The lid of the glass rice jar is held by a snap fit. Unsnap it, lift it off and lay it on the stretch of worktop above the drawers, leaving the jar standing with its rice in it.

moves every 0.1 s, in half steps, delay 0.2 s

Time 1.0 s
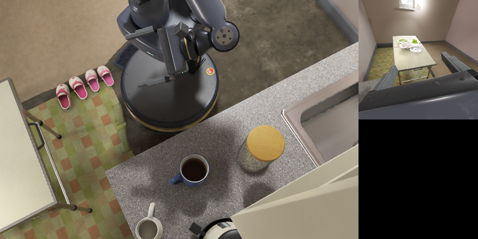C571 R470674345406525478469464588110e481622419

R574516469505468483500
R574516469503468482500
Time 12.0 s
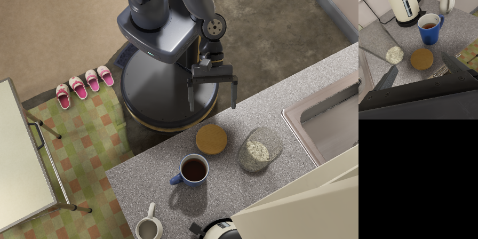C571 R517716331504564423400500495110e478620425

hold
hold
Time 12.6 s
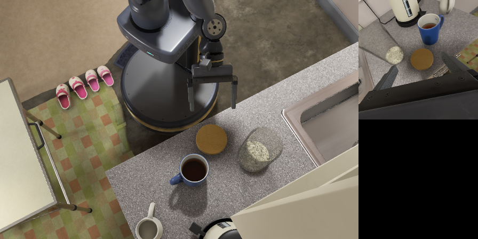C571 R517716331504564423400500495110e478620425

hold
hold
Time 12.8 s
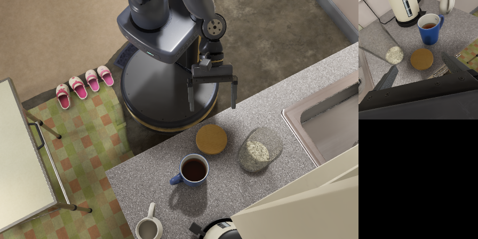C571 R517716331504564423400500495110e478620425

done
